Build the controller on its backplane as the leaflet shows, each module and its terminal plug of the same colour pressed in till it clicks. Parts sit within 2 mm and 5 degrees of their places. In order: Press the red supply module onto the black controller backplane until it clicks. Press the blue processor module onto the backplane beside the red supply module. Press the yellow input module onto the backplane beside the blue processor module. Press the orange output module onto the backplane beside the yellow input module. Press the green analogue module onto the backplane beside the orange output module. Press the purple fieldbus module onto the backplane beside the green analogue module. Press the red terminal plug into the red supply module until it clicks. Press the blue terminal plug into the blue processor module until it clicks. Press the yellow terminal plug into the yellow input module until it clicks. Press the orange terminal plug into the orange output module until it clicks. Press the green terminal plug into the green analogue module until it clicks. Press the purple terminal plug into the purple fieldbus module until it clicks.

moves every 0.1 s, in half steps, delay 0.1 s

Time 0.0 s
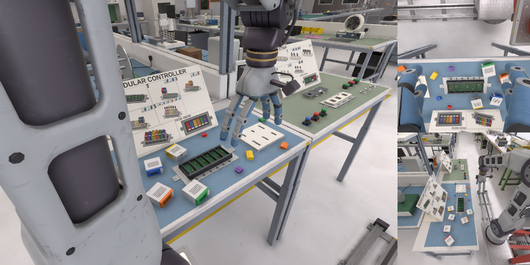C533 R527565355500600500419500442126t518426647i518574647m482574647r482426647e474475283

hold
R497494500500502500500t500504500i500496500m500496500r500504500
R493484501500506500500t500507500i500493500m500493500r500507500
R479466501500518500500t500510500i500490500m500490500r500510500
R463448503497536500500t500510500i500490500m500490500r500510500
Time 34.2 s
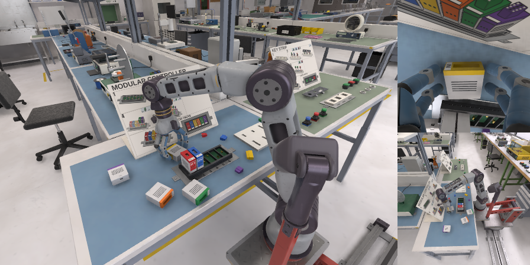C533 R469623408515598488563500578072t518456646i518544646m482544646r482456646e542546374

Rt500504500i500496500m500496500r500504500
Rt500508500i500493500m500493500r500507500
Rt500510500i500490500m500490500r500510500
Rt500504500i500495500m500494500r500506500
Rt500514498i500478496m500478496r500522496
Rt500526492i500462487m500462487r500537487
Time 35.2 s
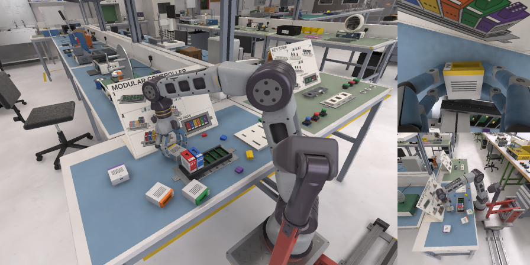C533 R469623408515598488563500578051t518467645i518534646m482534646r482467646e542546374

R500462500t500530490i500457483m500457483r500542483
R500438500t500529491i500458484m500459484r500541484
R506410500496494507500t500528491i500459484
R516386496489486517500i500460484m500460484r500540484
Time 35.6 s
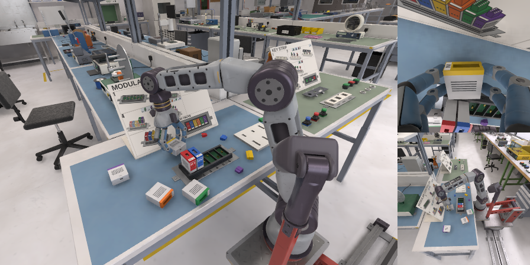C533 R469611408513598488562502579051t518467646i518534646m482534646r482466646e544546373

R531386489480472534500
R547408482472456557500
R557438480472448571500
R558468479476448578500
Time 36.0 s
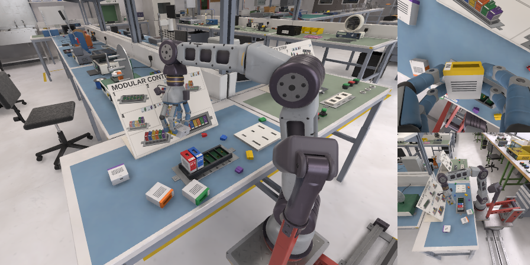C533 R477592404484594470532533589051t518467645i518534646m482534646r482466646e561541367

R555490479484452578500
R552500479490456578500
R551502480496462578500i500460485m500460485r500539485
R549504482500466579500
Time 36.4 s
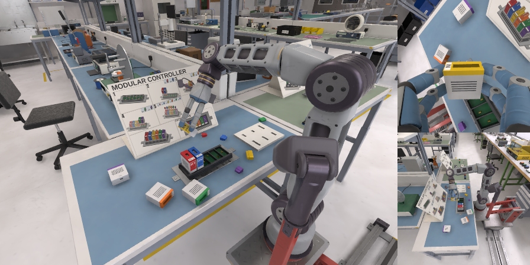C533 R488590399446568450475543587051t518467645i518534646m482534646r482466646e575540356

R549506479504472581500
R548510477509478582500
R547522479513484578500
R541544482514488571500
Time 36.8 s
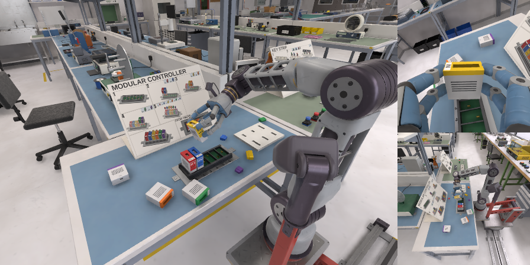C533 R497593395424534444446515583051t518467645i518534646m482534646r482466646e578541348

R530566484511492554500
R516580490507496533500
R507572496503498514500
R503550497
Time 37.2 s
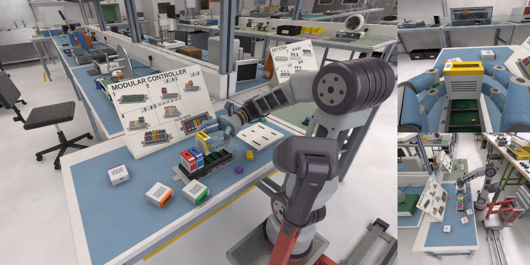C533 R500607393420518443442500582051t518467645i518534646m482534646r482466646e575540356

R501528499
hold
hold
hold
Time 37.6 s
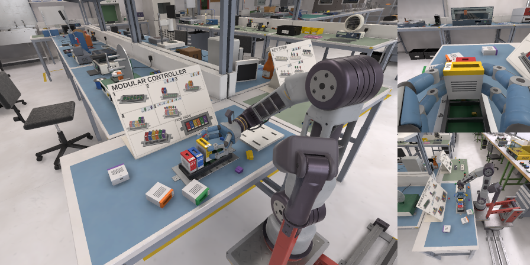C533 R500609393420519443442500581051t518467645i518534646m482534646r482466646e574540358

R494506497
R490510496500500497500
R490514496
R496514499
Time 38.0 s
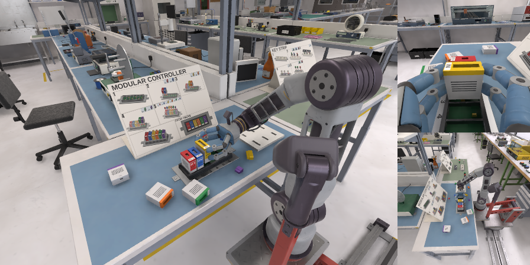C533 R498611392420520443442500581051t518467645i518534646m482534646r482466646e574540359

R499516499
R500514500
R500514500
R500516500
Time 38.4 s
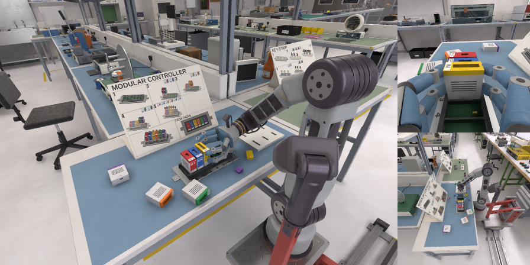C533 R498614392420520443442500581051t518467645i518534646m482534646r482466646e573540361

R500518500
R500520500
R500518500
hold
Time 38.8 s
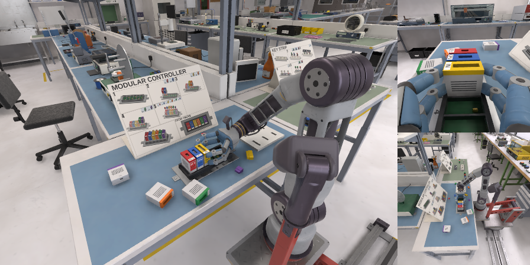C533 R498616392420519443442500581051t518466646i518534646m482534646r482466646e572540363

R499504501
R499498501
R499498501i500460484m500460484r500540484
R499498501
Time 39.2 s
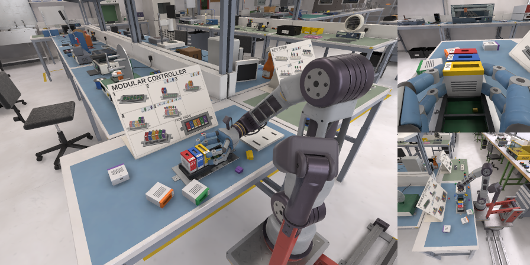C533 R498615392420520443442500581051t518466646i518534646m482534646r482466646e572540362

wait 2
R499500501t500515497i500478495m500478495r500522495
Rt501500500i500499500m500499500r500501500
R499502501t500499500i500501500m500501500r500499500
hold
Rt499500500i500501500m500501500r500501500
Rr500501500
Rt500496500i500505500m500505500r500496500
R500500500t500492500i500508500m500508500r500492500
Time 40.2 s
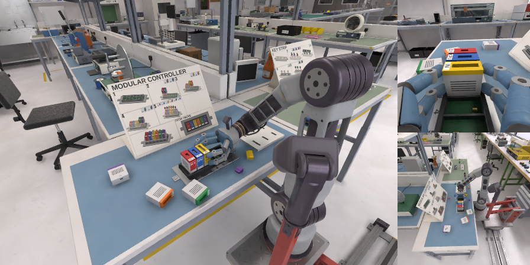C533 R498615392420520443442500581058t518462646i518536646m482536646r482463646e572540363

Rt501491500r500491500
Rt501496500r500495500
Rr500499500
R500496500
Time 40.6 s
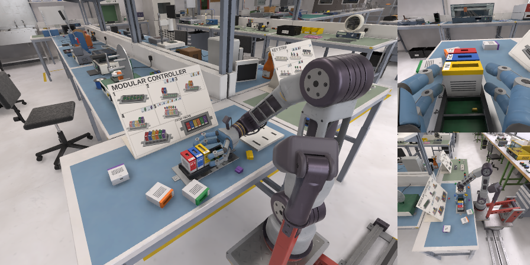C533 R498615392420520443442500581072t519455646i518543646m482543646r482455646e572540362

R500486500t500501501
R499468499
R500444497
R496424490506490497500
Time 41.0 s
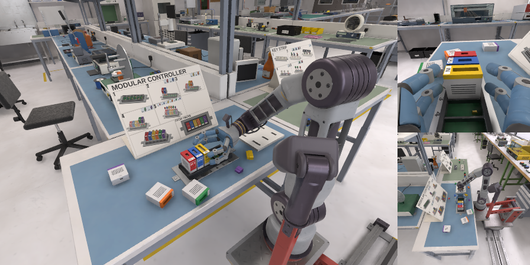C533 R498611392420520443442501581071t519456647i518543646m482543646r482456646e574540357

R487414473517472489500
R476418456528452480500
R470442442541436476500
R469470441551428477500
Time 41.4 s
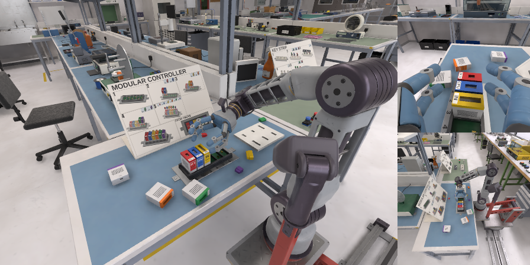C533 R496595385438537430424496565071t519456647i518543646m482544646r482456646e577540353

R469486443557426480500
R469492449559426486500
R466494455561428493500
R460496458561430499500
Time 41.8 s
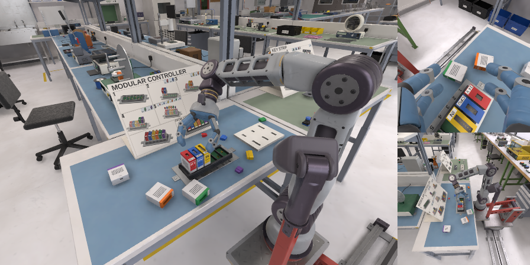C533 R491593374483572432402490514071t519456647i518543646m482544646r482456646e573540358

R455496460564430504500
R448502459565430511500
R442510456564430521500
R438526452561430527500
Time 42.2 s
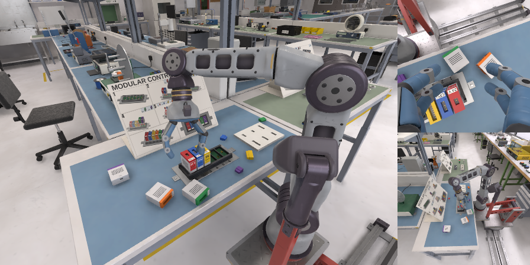C533 R482594366504595469409491461071t519456647i518543646m482544646r482456646e569540359

R435546446558432532500
R438562446551440534500
R450566453538452530500
R466560463525468523500
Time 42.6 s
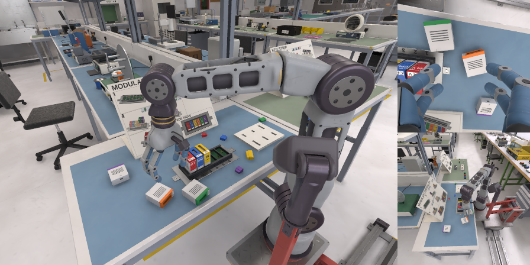C533 R469604357488599506438497422071t519456647i518543646m482544646r482456646e570540357

R482546479514482514500
R493528490506492508500
R499514499
hold
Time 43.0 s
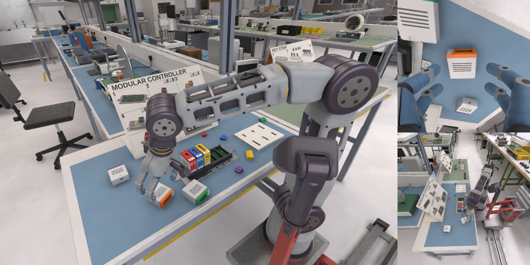C533 R465611353477596514448500414071t519456647i518543646m482544646r482456646e571540357

hold
hold
R501508501
R503518503499500499500
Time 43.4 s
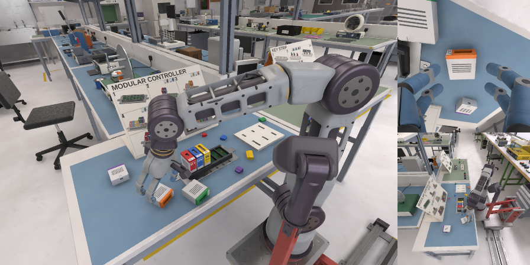C533 R465612353477596513448499415071t519456647i518543646m482544646r482456646e571540357

R504530504500498497500
R504538504
R503540503
R501536501
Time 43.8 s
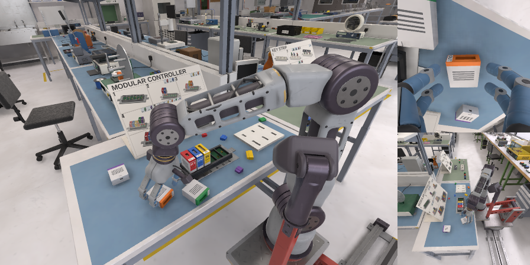C533 R466620354478597513449500414071t519456647i518543646m482544646r482456646e570540357

R500526500
R500516500
hold
hold
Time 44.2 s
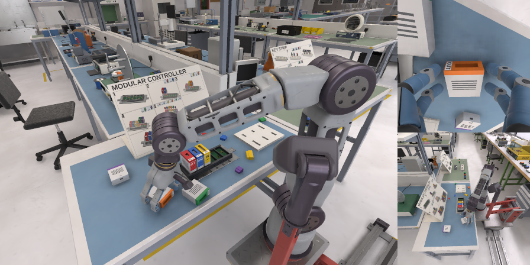C533 R466623354478597513449500414071t519456647i518543646m482544646r482456646e569540357

hold
Rt500503500i500496501m500496501r500504501
Rt500507500i500493501m500493501r500507501
Rt500510499i500489500m500490500r500510500
Rt500505500i500495500m500495500r500505500
Rt500505500i500495500m500495500r500505500
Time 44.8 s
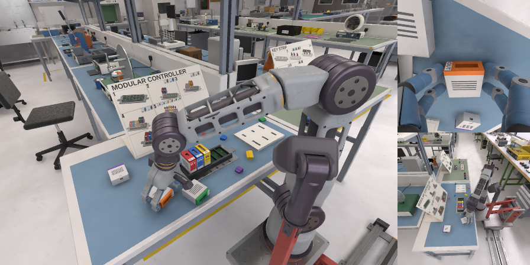C533 R466623354478597513449500414057t519464646i518536647m482536647r482463647e569540357

Rt500506500i500491499m500491499r500509499
Rt500520495i500471492m500471492r500529492
Rt500532488i500455481m500455481r500545481
R501496501t500535486i500452478m500452478r500548478
R503486503499502501500t500531488i500455481m500456481r500544481
R508466508493510507500t500528490i500458483m500459483r500540484
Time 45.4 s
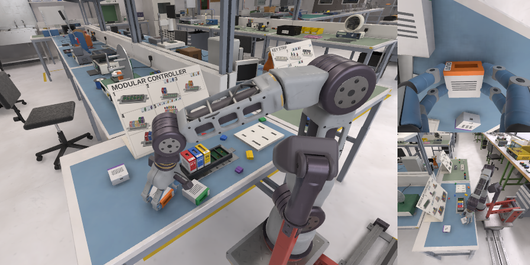C533 R466623354478597513449500414051t519467646i518534646m482534646r482467646e570540357

R517446517484520513500t499526491i500461485m500461485r500538486
R530426533473534521500t499525492i500462486m500462486r500536487
R541410547460548528500i500463487m500463487
R551406554452558531500t500524493m500464487r500535488
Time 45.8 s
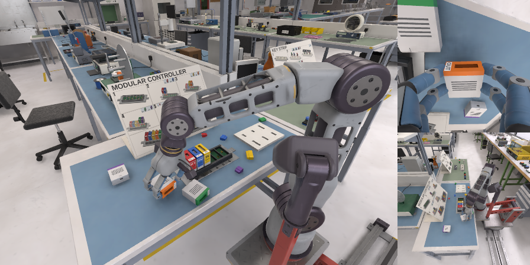C533 R470611359469595504435482426052t518467646i518534646m482534646r482467646e585541357

R552416555446560528500i500464487
R551434554445556524500r500534488
R548450551443550520500
R545466548445544516500
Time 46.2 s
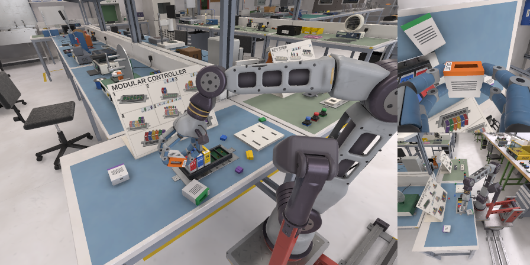C533 R480595369450585485420448471052t518467646i518534646m482534646r482467646e601544347

R542478545445540513500
R541488544445538510500
R541496544443536509500
R541502547439534507500
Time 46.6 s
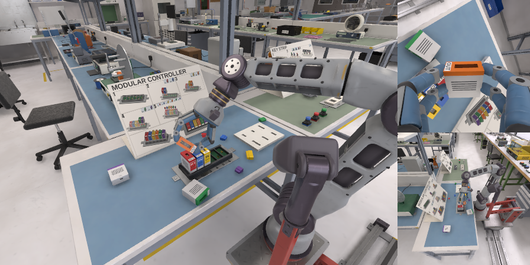C533 R488590378437571469423439517052t518467646i518534646m482534646r482467646e598545335

R545504548434532504500
R550506552425530501500
R554510557417530499500
R552526558414526496500
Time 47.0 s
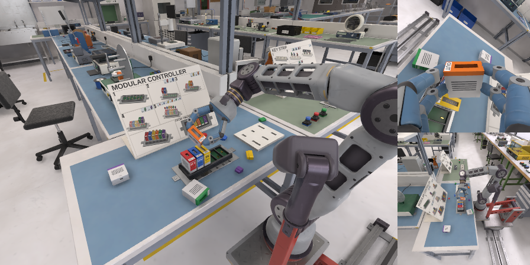C533 R498590389425547453435462566052t518467646i518534646m482534646r482467646e584543336

R550552552417518493500
R537574540435510494500
R520582520463504497500
R507570504486500497500
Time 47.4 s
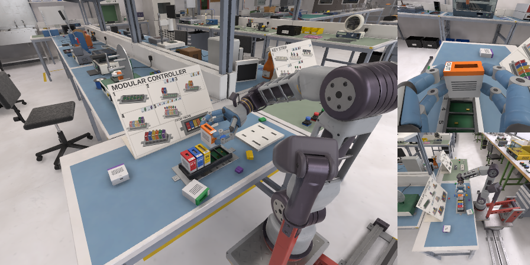C533 R506602397421525444442498581052t518467646i518534646m482534646r482467646e575540353

R503548500
R500526500
R499510499501500499500
hold
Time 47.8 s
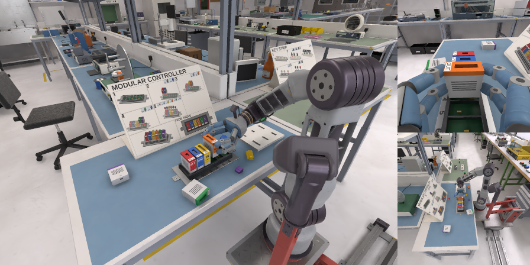C533 R506609397422525443441500581052t518467646i518534646m482534646r482467646e574540358

R500500500
hold
R499504499
R493510496
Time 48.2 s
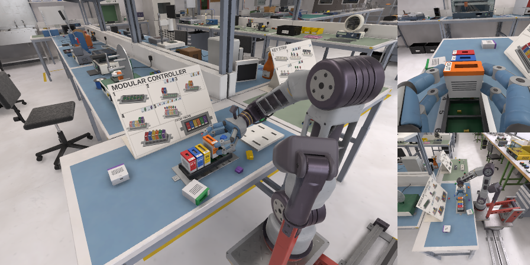C533 R506609397422526443441500581052t518467646i518534646m482534646r482467646e574540358

R492514494501502499500
R494514497
R499512499
R500514500
